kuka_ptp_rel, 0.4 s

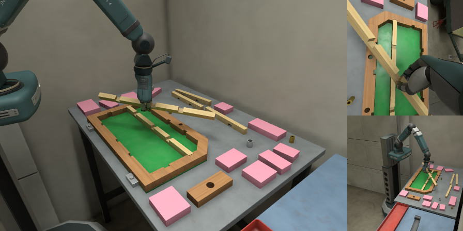R joints 7 35 110 41 112, 518 -29 129, 20 54 -82, -45 -69 -57, 13, tips 17 31 124, 18 60 126, 5 58 125. Torso joints 745. Base. Camera 297 -835 524, 33 82 -48, 92 -39 -5

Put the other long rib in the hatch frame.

PTP_REL {A1 -1.20, A2 -1.46, A3 5.75, A4 4.26, A5 29.75}
GRIP(0.0)
